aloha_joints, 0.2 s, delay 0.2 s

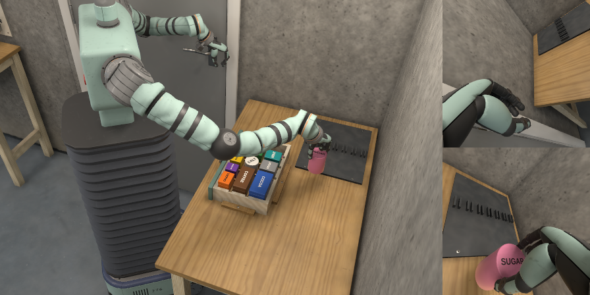R joints 48 38 -39 59 64 -58 28, 631 -281 133, 1 0 -100, 99 16 0, 35, tips 13 6 105, 13 70 105, 5 37 54. L joints 20 52 -26 130 64 -106 84, 409 237 220, 0 0 -100, -100 0 0, 13, tips 13 -26 105, 18 -52 106, 3 -52 105. Torso joints 376. Base. Camera 24 -1218 1136, 19 71 -68, 97 -25 1
[0.357, 0.901, -0.445, 2.272, 1.112, -1.845, 1.470, 0.17, 0.013, -0.026, 0.105, 0.018, -0.052, 0.106, 0.003, -0.052, 0.105, 0.838, 0.667, -0.683, 1.036, 1.122, -1.005, 0.489, 0.44, 0.013, 0.006, 0.105, 0.013, 0.070, 0.105, 0.005, 0.037, 0.054, 0.376, 0.000, 0.000, 0.000]

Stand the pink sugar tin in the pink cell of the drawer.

[0.358, 0.901, -0.445, 2.271, 1.112, -1.845, 1.470, 0.17, 0.013, -0.026, 0.105, 0.018, -0.051, 0.106, 0.003, -0.052, 0.105, 0.774, 0.693, -0.701, 1.404, 1.023, -1.237, 0.860, 0.25, 0.014, 0.020, 0.104, 0.014, 0.056, 0.104, 0.005, 0.038, 0.053, 0.376, 0.000, 0.000, 0.000]
